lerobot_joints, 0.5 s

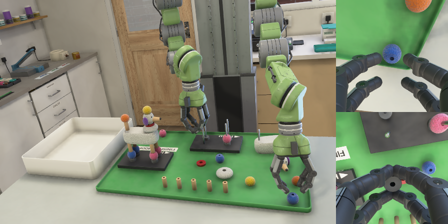R joints -23 -6 49 68 122 145 65, 473 -30 126, 1 0 -100, 16 99 0, 0, tips 19 -4 146, 18 7 146, -18 6 146, -18 -5 147. L joints 8 35 15 40 26 -90 -61, 693 291 65, 25 5 -97, -18 98 0, 26, tips 18 21 147, 18 -21 147, -18 -21 147, -18 21 147. Torso joints 836. Base. Camera 1462 265 647, -85 -34 -40, -31 94 -15
{"right_j1.pos": -23.3, "right_j2.pos": -5.6, "right_j3.pos": 49.3, "right_j4.pos": 68.3, "right_j5.pos": 122.0, "right_j6.pos": 145.0, "right_j7.pos": 64.8, "right_grip.pos": 0, "right_thumb_x.pos": 18.9, "right_thumb_y.pos": -3.6, "right_thumb_z.pos": 146.2, "right_index_x.pos": 18.4, "right_index_y.pos": 7.1, "right_index_z.pos": 146.3, "right_middle_x.pos": -18.4, "right_middle_y.pos": 6.0, "right_middle_z.pos": 146.4, "right_ring_x.pos": -18.4, "right_ring_y.pos": -4.9, "right_ring_z.pos": 146.5, "left_j1.pos": 8.4, "left_j2.pos": 34.9, "left_j3.pos": 15.0, "left_j4.pos": 40.5, "left_j5.pos": 26.0, "left_j6.pos": -90.1, "left_j7.pos": -61.4, "left_grip.pos": 21, "left_thumb_x.pos": 18.5, "left_thumb_y.pos": 21.3, "left_thumb_z.pos": 146.6, "left_index_x.pos": 18.4, "left_index_y.pos": -21.1, "left_index_z.pos": 146.8, "left_middle_x.pos": -18.4, "left_middle_y.pos": -21.3, "left_middle_z.pos": 146.6, "left_ring_x.pos": -18.4, "left_ring_y.pos": 21.2, "left_ring_z.pos": 146.7, "t1.pos": 836.3, "forward.pos": 0.0, "left.pos": 0.0, "turn_left.pos": 0.0}

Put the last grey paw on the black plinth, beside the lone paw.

{"right_j1.pos": -27.9, "right_j2.pos": -19.4, "right_j3.pos": 59.9, "right_j4.pos": 73.9, "right_j5.pos": 116.1, "right_j6.pos": 152.4, "right_j7.pos": 55.0, "right_grip.pos": 0, "right_thumb_x.pos": 18.8, "right_thumb_y.pos": 7.5, "right_thumb_z.pos": 140.3, "right_index_x.pos": 18.4, "right_index_y.pos": -9.7, "right_index_z.pos": 138.5, "right_middle_x.pos": -18.4, "right_middle_y.pos": -10.2, "right_middle_z.pos": 138.1, "right_ring_x.pos": -18.4, "right_ring_y.pos": 11.6, "right_ring_z.pos": 138.2, "left_j1.pos": 8.4, "left_j2.pos": 35.2, "left_j3.pos": 14.8, "left_j4.pos": 40.2, "left_j5.pos": 25.9, "left_j6.pos": -89.8, "left_j7.pos": -61.5, "left_grip.pos": 21, "left_thumb_x.pos": 18.5, "left_thumb_y.pos": 21.7, "left_thumb_z.pos": 147.1, "left_index_x.pos": 18.4, "left_index_y.pos": -21.1, "left_index_z.pos": 147.0, "left_middle_x.pos": -18.4, "left_middle_y.pos": -21.1, "left_middle_z.pos": 146.8, "left_ring_x.pos": -18.4, "left_ring_y.pos": 21.5, "left_ring_z.pos": 146.7, "t1.pos": 836.3, "forward.pos": 0.2, "left.pos": -0.1, "turn_left.pos": 0.0}
